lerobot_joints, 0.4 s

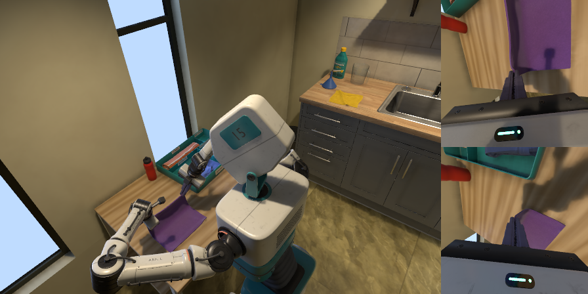R joints 134 -1 -146 102 -66 21 158, 522 0 115, 39 23 -89, -89 -15 -42, 3. L joints 117 56 -124 115 80 -51 -29, 520 224 116, 43 -17 -88, -90 -1 -44, 3. Torso joints 330. Base. Camera -289 524 1132, 55 -56 -62, -75 -66 -7
{"right_j1.pos": 133.7, "right_j2.pos": -0.8, "right_j3.pos": -145.8, "right_j4.pos": 102.0, "right_j5.pos": -65.8, "right_j6.pos": 20.6, "right_j7.pos": 158.1, "right_grip.pos": 2, "left_j1.pos": 116.6, "left_j2.pos": 56.1, "left_j3.pos": -124.3, "left_j4.pos": 115.3, "left_j5.pos": 80.1, "left_j6.pos": -50.7, "left_j7.pos": -29.5, "left_grip.pos": 2, "t1.pos": 329.6, "forward.pos": 0.0, "left.pos": 0.0, "turn_left.pos": 0.0}

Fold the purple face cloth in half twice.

{"right_j1.pos": 137.0, "right_j2.pos": -0.7, "right_j3.pos": -146.9, "right_j4.pos": 109.2, "right_j5.pos": -69.4, "right_j6.pos": 16.2, "right_j7.pos": 158.4, "right_grip.pos": 0, "left_j1.pos": 114.8, "left_j2.pos": 61.3, "left_j3.pos": -122.0, "left_j4.pos": 123.7, "left_j5.pos": 73.9, "left_j6.pos": -53.8, "left_j7.pos": -24.7, "left_grip.pos": 0, "t1.pos": 329.5, "forward.pos": 0.1, "left.pos": 0.0, "turn_left.pos": 0.0}
